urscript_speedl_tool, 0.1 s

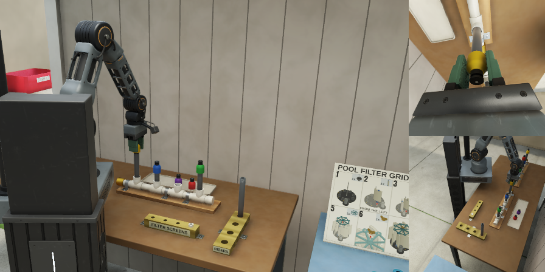R -264 568 1542, 0 100 0, -37 0 -93, 31. Base. Camera 774, 1 31 95, 100 -3 0

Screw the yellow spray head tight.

speedl(in_tool([0.000, -0.001, 0.005, -0.01, 0.01, 1.88]), a=5)
rq_move(184)
set_base([0.000, 0.000, 0.00])
